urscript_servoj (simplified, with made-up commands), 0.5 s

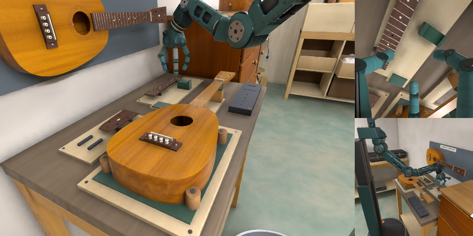R joints 12 41 69 20 -76 150, 644 -81 106, 0 0 -100, -94 -33 0, 77, tips 0 -47 152, 40 23 153, -40 23 153. Torso joints 745. Base. Camera 37 494 343, 63 -60 -50, -70 -71 -2
servoj([0.2080, 0.7199, 1.2108, 0.3521, -1.3249, 2.6164])
rq_move(123)
set_thumb([0.000, -0.047, 0.152])
set_index([0.040, 0.023, 0.153])
set_middle([-0.040, 0.023, 0.153])
set_torso([0.745])
set_base([0.000, 0.000, 0.0000])

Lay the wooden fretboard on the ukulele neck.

servoj([0.2085, 0.7219, 1.2139, 0.3521, -1.3288, 2.6180])
rq_move(122)
set_thumb([0.000, -0.047, 0.153])
set_index([0.040, 0.024, 0.153])
set_middle([-0.041, 0.023, 0.153])
set_torso([0.719])
set_base([0.000, 0.000, 0.0005])
